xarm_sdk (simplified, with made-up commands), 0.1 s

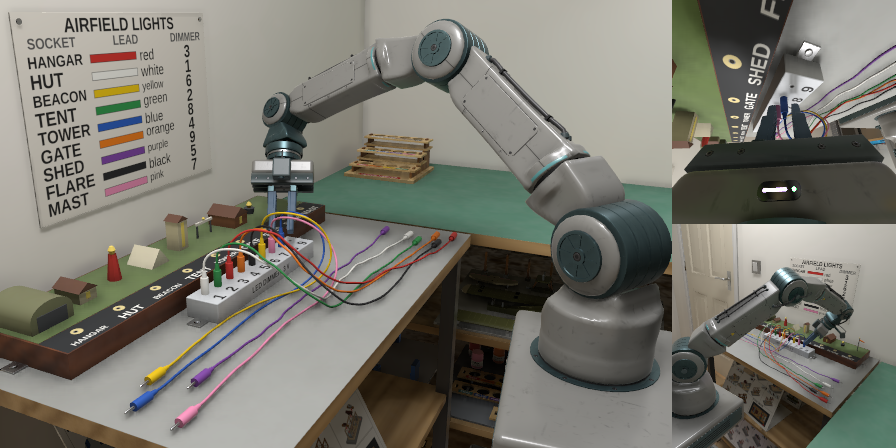R 585 -143 66, -20 59 -79, -94 -33 0, 21. Base. Camera 138 847 426, 31 -90 -31, -94 -33 0
arm.set_servo_cartesian([584.9, -142.9, 65.8, -179.9, 38.3, -70.8])
arm.set_gripper_position(160)
base.move(0.0, 0.0, 0.0)

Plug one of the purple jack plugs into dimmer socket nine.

arm.set_servo_cartesian([586.0, -158.9, 101.7, -180.1, 32.8, -72.5])
base.move(0.2, 0.0, 0.0)
